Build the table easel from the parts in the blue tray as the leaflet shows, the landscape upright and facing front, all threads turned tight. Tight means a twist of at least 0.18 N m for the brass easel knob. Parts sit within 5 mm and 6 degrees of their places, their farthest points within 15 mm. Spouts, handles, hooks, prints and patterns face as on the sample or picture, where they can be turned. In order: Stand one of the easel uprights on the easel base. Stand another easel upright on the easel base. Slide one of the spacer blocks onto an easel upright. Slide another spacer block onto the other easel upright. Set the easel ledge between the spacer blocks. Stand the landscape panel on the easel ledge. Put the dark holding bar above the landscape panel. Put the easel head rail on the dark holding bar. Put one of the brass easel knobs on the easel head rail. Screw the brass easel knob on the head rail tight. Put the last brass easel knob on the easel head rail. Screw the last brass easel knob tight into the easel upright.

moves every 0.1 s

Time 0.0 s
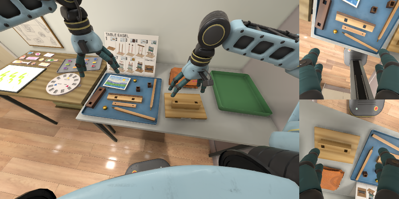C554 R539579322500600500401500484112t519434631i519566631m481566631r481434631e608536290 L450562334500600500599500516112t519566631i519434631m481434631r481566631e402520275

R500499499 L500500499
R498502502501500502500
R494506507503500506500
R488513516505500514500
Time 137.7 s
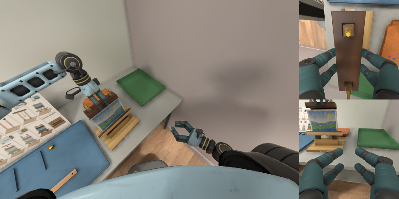C554 R535631300422521559561500579022t519481631i519519631m481519631r481481631e564596196 L437606323518597486426523563041t519528630i519470631m481470631r481528631e385556267

L503510495
L502507496
hold
hold
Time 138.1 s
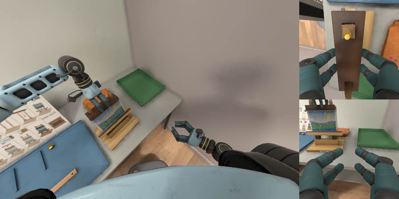C554 R535631300422521559561500579022t519481631i519519631m481519631r481481631e563597196 L437609322518597486426523563041t519528630i519470631m481470631r481528631e385557267

hold
L501498499t500477492i500538483m500538483r500464485
L500497499t500492498i500514497m500514497r500487497
Lt500501500i500499500m500499500r500501500
Lt500503500i500497500m500497500r500503500
L500495500t500504500i500495500m500495500r500504500
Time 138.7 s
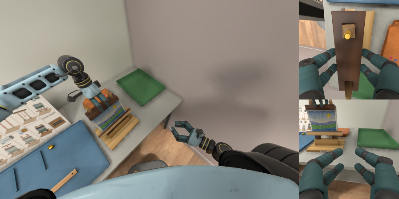C554 R535631300422521559561500579022t519481631i519519631m481519631r481481631e563596196 L437609322518597486426523563046t519530630i519468631m481468631r481531631e385557267

L499490501t500507500i500494500m500493500r500507500
L497477503i500496500m500496500
L497465505500500499500r500504500
L501452509501502497500t500501501
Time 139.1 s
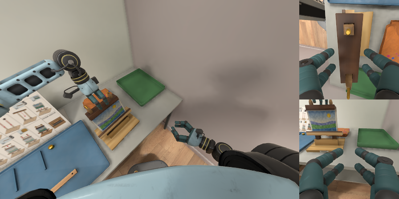C554 R535631300422521559561500579022t519481631i519519631m481519631r481481631e563597196 L436602323518597486426523563057t519537630i519463631m481463631r481537631e385555267

L509444512503504493500
L522441511506509488500
L533442506509514482500
L536446494512521477500
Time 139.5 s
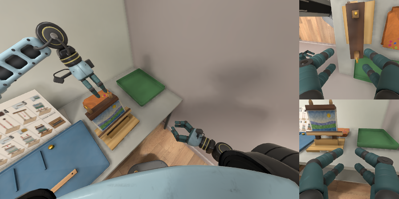C554 R535632300422521559561500579022t519481631i519519631m481519631r481481631e563597196 L442582327529595489435528571058t519537631i519463631m481463631r481537631e387550271

L533451483514528474500
L522458470517533472500
L509467462520536472500
L492480455524536475500
